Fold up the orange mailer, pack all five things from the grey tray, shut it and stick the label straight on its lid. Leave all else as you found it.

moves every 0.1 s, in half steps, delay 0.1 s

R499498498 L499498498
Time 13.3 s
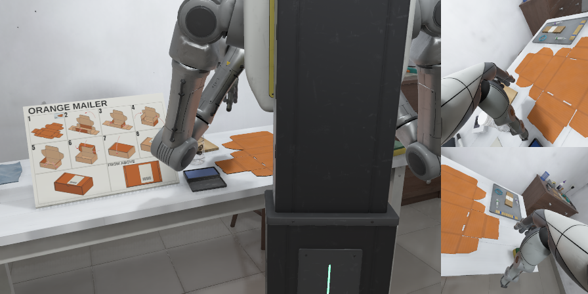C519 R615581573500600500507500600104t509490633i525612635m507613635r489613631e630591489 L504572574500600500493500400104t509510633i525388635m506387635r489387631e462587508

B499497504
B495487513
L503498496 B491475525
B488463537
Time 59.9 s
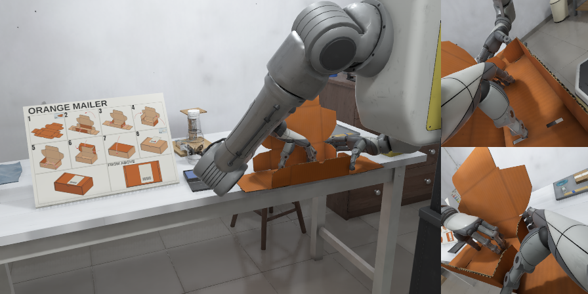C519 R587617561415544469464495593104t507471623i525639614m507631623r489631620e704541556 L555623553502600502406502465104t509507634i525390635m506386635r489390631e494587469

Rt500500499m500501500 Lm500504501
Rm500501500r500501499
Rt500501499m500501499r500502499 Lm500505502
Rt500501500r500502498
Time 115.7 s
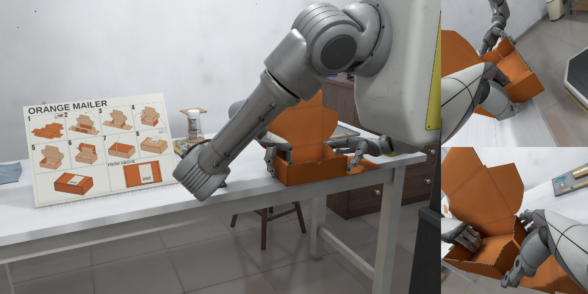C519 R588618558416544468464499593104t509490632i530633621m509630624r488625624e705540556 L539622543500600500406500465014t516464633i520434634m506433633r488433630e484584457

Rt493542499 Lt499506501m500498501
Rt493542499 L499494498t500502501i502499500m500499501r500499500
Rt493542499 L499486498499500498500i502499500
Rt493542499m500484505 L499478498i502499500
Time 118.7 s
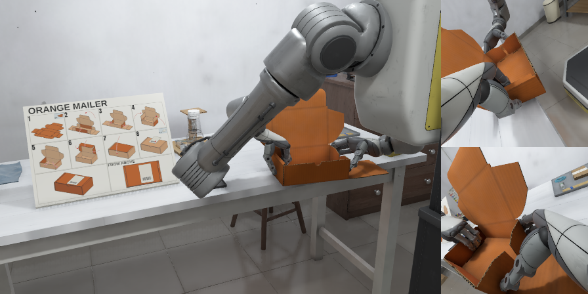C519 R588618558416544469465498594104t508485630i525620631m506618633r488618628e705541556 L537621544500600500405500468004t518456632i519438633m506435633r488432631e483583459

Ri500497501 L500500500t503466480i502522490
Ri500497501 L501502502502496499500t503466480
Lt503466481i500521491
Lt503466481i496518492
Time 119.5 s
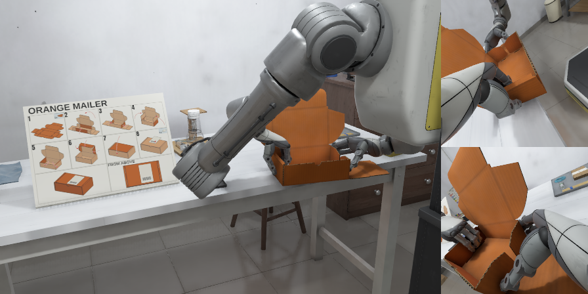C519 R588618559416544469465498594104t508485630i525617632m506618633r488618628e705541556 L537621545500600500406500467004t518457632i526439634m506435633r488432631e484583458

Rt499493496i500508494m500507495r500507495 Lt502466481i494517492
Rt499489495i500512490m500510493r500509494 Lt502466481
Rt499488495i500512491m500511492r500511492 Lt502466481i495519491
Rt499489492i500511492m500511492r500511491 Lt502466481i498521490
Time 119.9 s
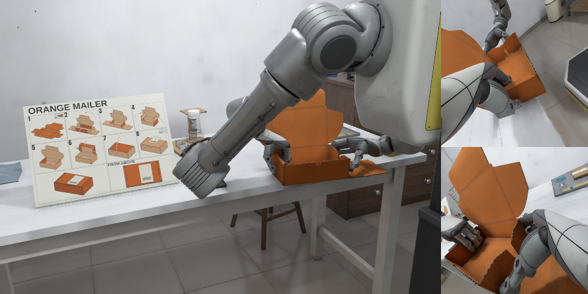C519 R588618558416544469465498594104t507476626i525627625m506627626r488627623e705541556 L538621545500600500406500467004t518456632i522438634m506435633r488433630e484583458

Rt499488490i500510492m500511491r500511491 Lt502466481
Rt499492492i500508493m500508492r500508492 Lt502466481r501503499
Lt502466481
Lt502466481
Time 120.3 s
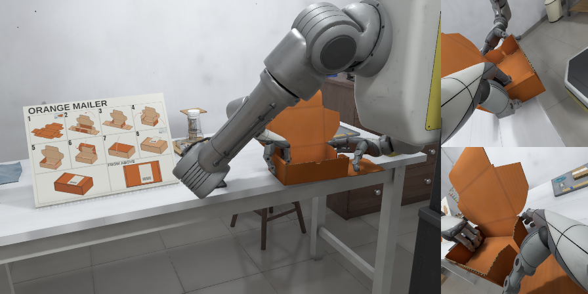C519 R588618558416544469465498594104t506463616i525639615m506639616r488639612e705541556 L538621545500600500406500467004t518456632i524438634m506436633r489434630e484583458

Rt500499499 Lt502466481
R523488502 Lt502466481
R556474505502500499500 Lt502466481
R571456498506502495500 Lt502466481
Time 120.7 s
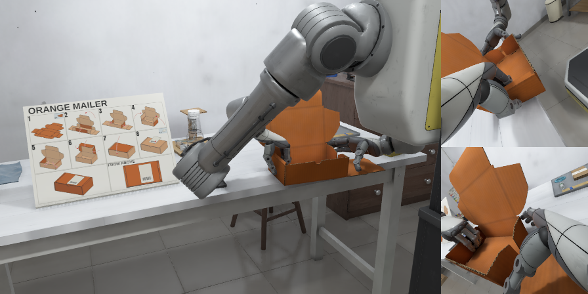C519 R591616559416544469465498594104t506461615i525640614m506640614r488640610e710538554 L538621545500600500406501467004t518456632i525438634m506436633r489434630e484583458

R563440484512506489500 Lt502466481
R542432468520508486500 Lt502466481
R525432456523510484500 Lt502466481
R512450462520506486500 Lt502466481
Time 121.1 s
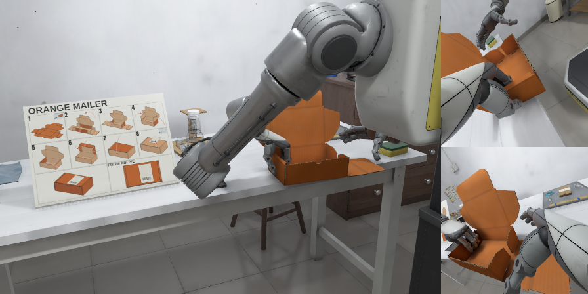C519 R604604555418554479469490595104t506461615i525640614m506640614r488640610e717523552 L538621545500600500406500466004t518456632i525438634m506436633r489434630e484583458

R504476480 Lt502466481
Lt502466482
Lt502466482
R499498498500500500500r500501500 Lt502466482
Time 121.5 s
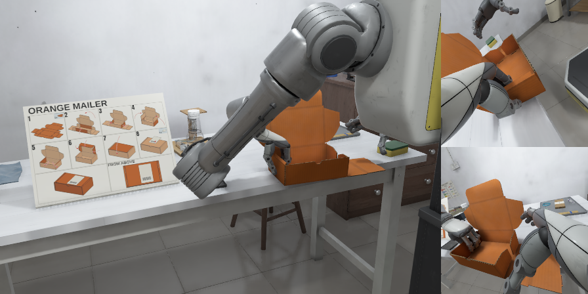C519 R605600552421559484471486595104t506461615i525640614m506640614r488640610e717520552 L538621545500600500406501466004t518456632i525438634m506436633r489434630e484583458

R498498501506492499500t500504503i500496504m500497504r500497503 L498500501500498500500t502466481
R498496505517480498500t501507506i500493507m500493507r500494506 L497500508500496500500t502466481
R498496510524472499500t501510509i500490509m500490509r500491509 L494500514501494502500t502467481
R499496512524470499500t501512508i500489508m500489508r500490509 L494500514501492502500t502467481m500508496
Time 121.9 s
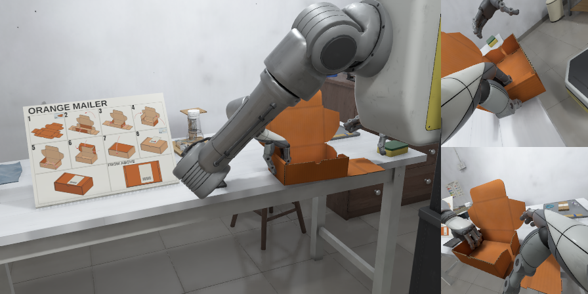C519 R605600553423561482464481591104t506465618i525636618m506637618r488638613e718519552 L537621546500600500406500465004t518456632i525438634m506435633r489433630e484583459

R498496510524472499500t501510506i500489508m500489508r500489509 L493500513500492500500t501467481
R500494509526472498500t501510504i500489507m500490507r500489508 L493500513500492500500t501467481
R500494509526470498500i500489507m500490507r500489507 L493500513500492500500t501467482
R498494510526470498500i500489506m500489506r500489506 L495500512500492500500t501467482r499503500
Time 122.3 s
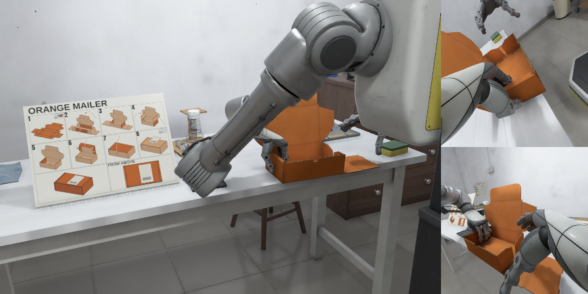C519 R605599555429566477443464574104t508480628i525621630m506621630r488623627e720518550 L536621549500600500409500459004t518456632i525438634m507435633r489433630e485583461

R498496510524472499500t500502500i500489505m500489504r500489504 L496500509t501467482
R498496510524472499500t500503502i500489503m500489502r500489502e504508496 Lt501467482r500504499
R498494510525470501500t501507504i500491501m500490501r500489500e500506500 Lt501467482r500505499
R498494510527470500500t501509504i500491500m500490500r500490500 Lt501467481
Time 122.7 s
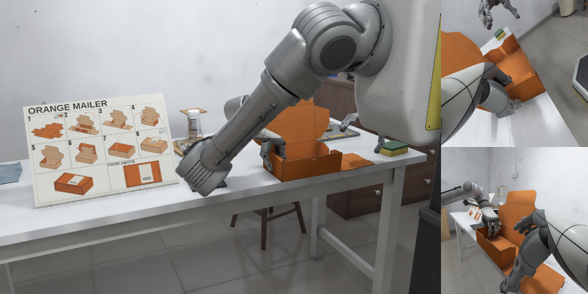C519 R605599558435572475428453551104t508484630i525606636m506607635r488608631e721519549 L535621551500600500410500457004t518456632i525438634m507435633r489433631e485583461

R497494508526472498500t501510503i500491500m500489500r500490500 Lt501467482
R495494507524472499500t502511502i500491500m500489500r500490500 Lt501467482
R496496506524470499500t501509501i500496500m500495500r500495500 Lt501467482
R497496508524470499500t501509500i500497500m500496500r500495500 Lt501467482
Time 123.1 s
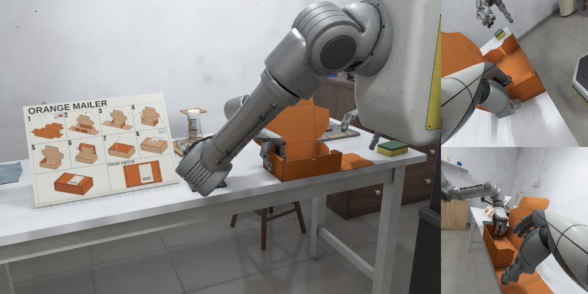C519 R605598560441577475420448528083t510496634i525596636m506595635r488596631e719517551 L535621551500600500410500457004t518456632i525438634m507435633r488434631e485583461

R497494508524470499500t501509500i500496500 Lt501467482i497522489
R497494508526470498500t501508500 Lt501467482
R497494508526470498500t500502500i500498500m500498500 Lt501467482
R497496508524470499500t500517499i499490499m500493499 Lt501467482i500523488
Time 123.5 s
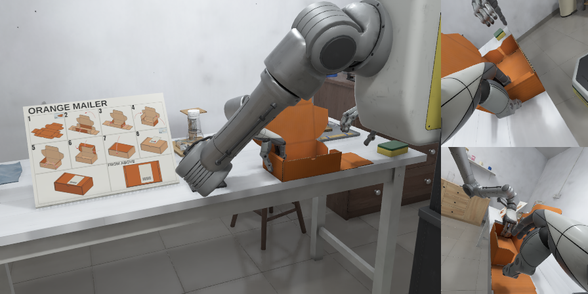C519 R605598562447582478416446500068t511507634i525591636m506591636r489591631e712511557 L535621551500600500410500457004t518456632i521438634m506436633r488435631e485583461

R485496496525480496500t500500499i500500499m500500499 Lt501467482i501524488m500506497r500503499
R464494478523498493500t500500499i500503500m500502500 Lt501467482
R456494466518512491500t500497500i501503501m500502501r500498500e523538484 Lt500467482i498523489
R461496466511518495500t500499500i500501500m500501500r501500500e538570469 Lt500467482i499523488
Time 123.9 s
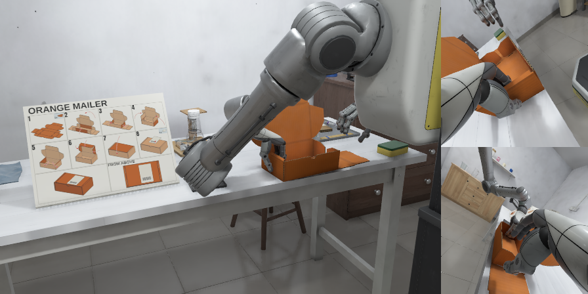C519 R600598561453588488415452479062t512511634i525590635m506590635r489591631e710512558 L535621551500600500410500457003t518456632i522438634m507436633r488436631e485583461

R467496465504520496500r500501500 Lt500467482
R469496464504520496500i500501500m500501500r500501500 Lt500467482
R465496462506526495500 Lt500467482
R458496461508532494500e502688411 Lt500467482
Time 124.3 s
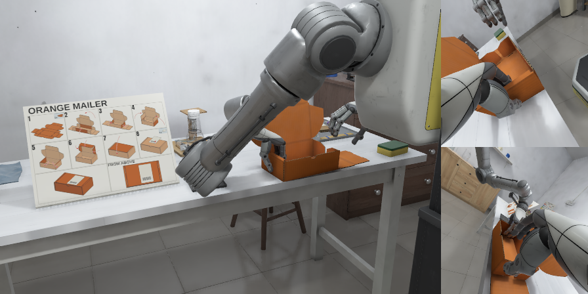C519 R592597554457590498411457489063t512511634i525590635m506591635r489591631e718541546 L535621551500600500410500457003t518456632i523438634m507436633r488436631e485583461

R445498458509538495500e465684417 Lt500467482
R432500454507540496500e426680421 Lt500467482
R418504454505542497500e392674420 Lt500467482
R408508455506540499500e366656420 Lt500467482
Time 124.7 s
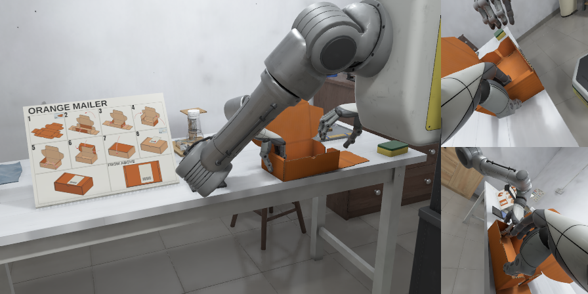C519 R582598547461592511409460508063t512511634i525590636m506591635r489591631e711569534 L535621551500600500410500457003t518456632i523438634m507436633r488436631e485584461

R398514453505538502500e350634416 Lt500468482
R394516455504536503500e347608409 Lt499468482
R398526457504534503500e358582406 Lt499468483m499506498
R405538458504530503500 Lt499468483
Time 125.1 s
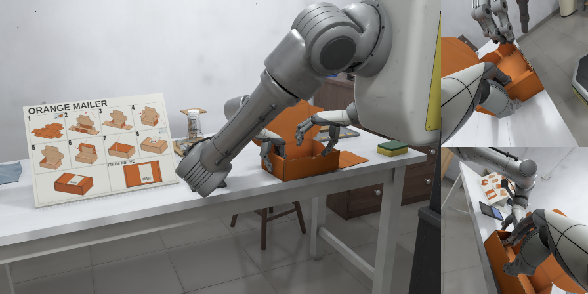C519 R558601538467591525416459535063t512511634i525590636m506591635r489591631e674601511 L535621551500600500410500457003t518456632i523438634m507436633r488436631e485583461

R435532470503520501500 Lt499468482
R474514484503510501500 Lt499468482
Lt499468482
Lt499468482r501504499
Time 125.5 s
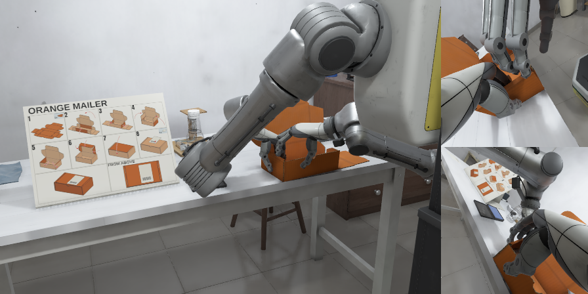C519 R547606533470590531421458544063t512511634i525590636m506591635r489591631e663605502 L535621551500600500410500457003t518456632i523438634m506436633r488436631e485584461

R502500499 Lt499468482
Lt499468482
Lt499468482
R504500500 Lt499468482
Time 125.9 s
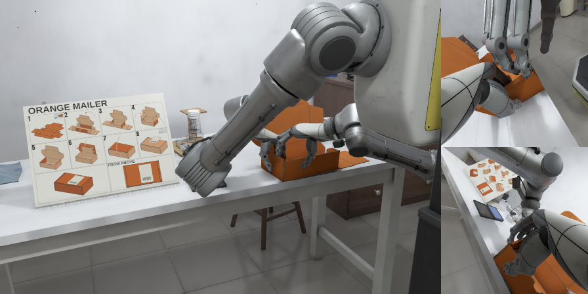C519 R547606533469590531421458544063t512511634i525590636m506591635r489591631e663605502 L535621551500600500410500457003t518456632i523438634m506436633r489436631e485584461

Lt499468482
Lt498468483
Lt498468483
Lt498468483
R504502498500498500500 L502502499t498468482
R508512503500490500500 L502504499t498468483
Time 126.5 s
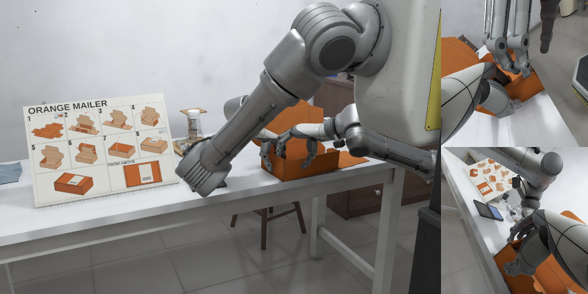C519 R548607533469590531421458544063t512511634i525590636m506591635r489591631e664605502 L535621551500600500410500457003t518456632i523438634m506436633r489436631e485584461

R512520505500486500500 L502506499t498468483
R509524504500490500500 L502510499t498468483
R504526500 L502512499t498468483
R502530499 L502514499t498468483
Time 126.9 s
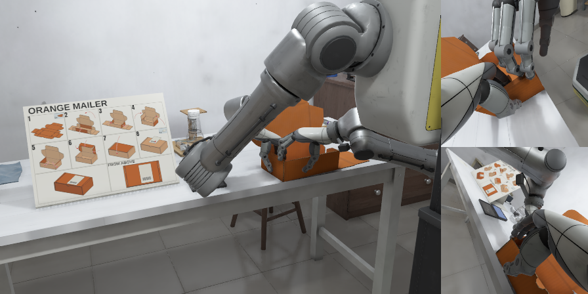C519 R549610534467590529418457538064t512511634i525590636m506592635r489591631e668604505 L535621551500600500410500457003t518457632i523438633m506436633r489436631e485584461

R500534500m501497501 L502516499t498468483
Lt498468483
R500524504m501493503 Lt504465480i498519492m500506497r500505498
R498514505m502491503 Lt504465480
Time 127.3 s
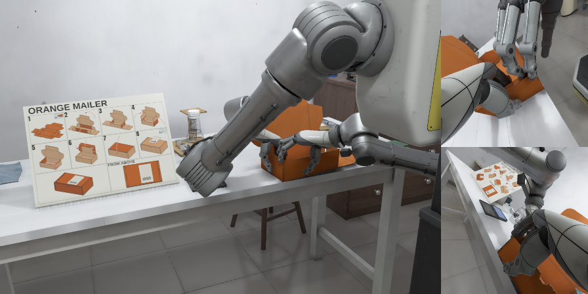C519 R549612534465588531419455537067t512511634i525591636m506597633r489591631e670604502 L535621551500600501410500457003t518456632i523438633m506436633r489436631e485584461

R499506503m502489503 Lt504465480
R499508503m501489502 Lt504466480i499521491
Rm501489501 Lt504466481
Rm501489501 Lt504466481
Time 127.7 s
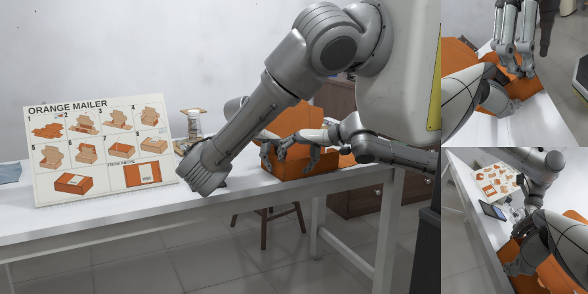C519 R549611534465589530419455537065t512511634i525590636m506594636r489591631e670604503 L535621551500600500410500457003t518456631i520437634m506436633r489436631e485584461

L503514501t504466481
Rm501489500 L503514501500498500500t502477489i503515494m500505498r500504499
Rm501488500 Lt500494498i501503499m500501500r500501500
Lt500501500i499500500m500499500r500499500
Rm501488499 Li498499500
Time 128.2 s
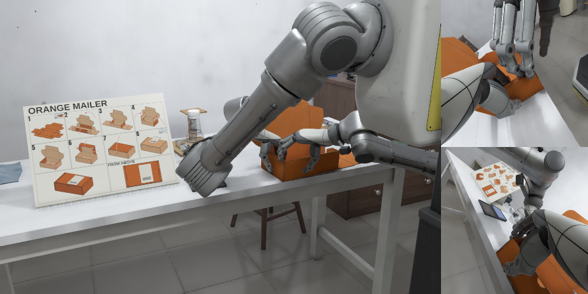C519 R549610534465589530419456538065t512511634i525590636m507593636r489591631e669604503 L535622551500600501410501457005t517457632i521436634m506436633r489436631e485584461

Rm500487499 Li499499500m500499500r500499500
Lt500499499i499498500m500498500r500498500
Rm500487499 Lt500501499i499495500m500497500r500496500
Li498495500m500498500r500497500
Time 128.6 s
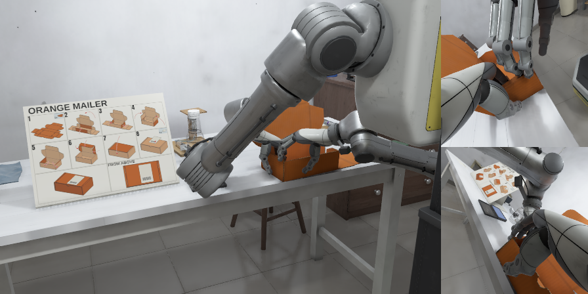C519 R549610534465589530419456537064t512511634i525590636m507592636r489591631e669604503 L535623551500600500410501457008t517459632i519436633m506434633r489434631e486584461

L500498500t500501500i498495501m500500501
Rm500486499 L499486503i498495502m500502500
L501476506502502499500t498509503i505493502m501498502r500498500
L502470508t498509503i506493502r500497500
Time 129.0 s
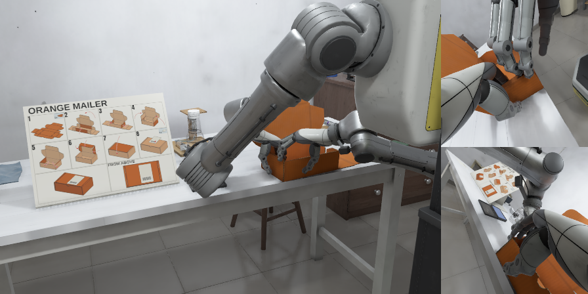C519 R549610534465589530419456537064t512511634i525590636m507592635r489591631e669604503 L535622551500600500410500457012t517460631i518433634m506431634r489431631e485584461

L501472506501502497500i504498501r500498500
Rm500486499 L499484503i502501500m500499500
L500496500500500500500
Rm500485498 Li501501500
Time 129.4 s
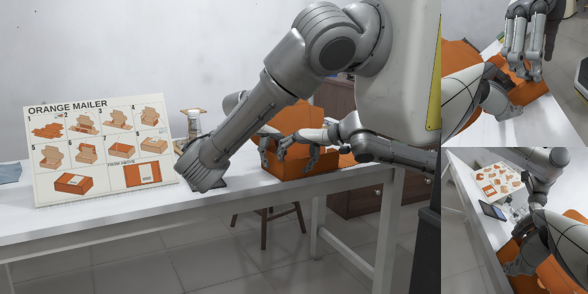C519 R549610534465589530419456537064t512511634i525590636m506592636r489591631e669604503 L535617553502600501409502458024t515469634i524429635m506429635r489429631e484582463

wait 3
Rm500485498
L503500501
Rm501484498
hold
L502498499
R504514498
R513488503496498496500
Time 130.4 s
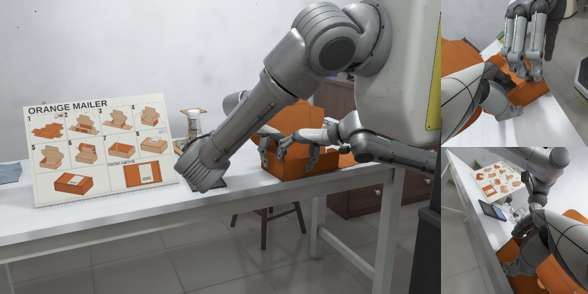C519 R549610534465589530419456537064t512511634i525590636m507592635r489591631e669604503 L535617553502600501409502458024t515469634i525430635m506429635r489429631e484582463

R528452511494492496500e517478556
R553440525495484498500m499491499e554460580
R578454535496476502500m499509502e597440586
R592470541497472504500m499513502e628420581
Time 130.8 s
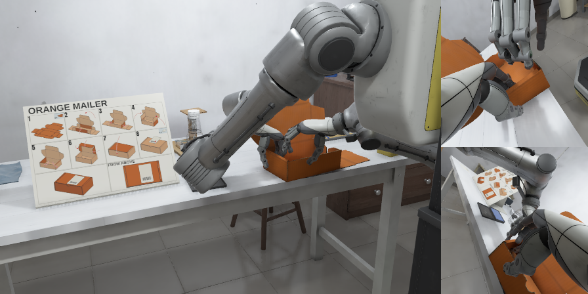C519 R556602538464590525415457532056t512511634i525590636m507576634r489591631e681597517 L535617553502600501409502458024t515469634i525430635m506429635r489429631e484582463

R597478541497470504500m500512501e637398576
R596482543496470504500
R595486546496470504500
R594492549496470509500m500501500
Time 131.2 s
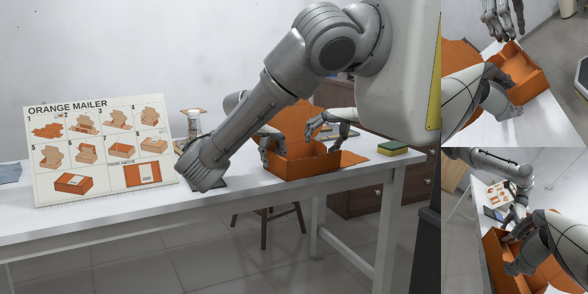C519 R574598545458589516412456516063t512511634i525590636m507590635r489591631e703580528 L535617553502600501409502458024t515469634i525430635m506429635r489429631e484582463

R592502550494472514500
R590510553493472517500
R588516559492474520500
R590518567493476521500e491346572
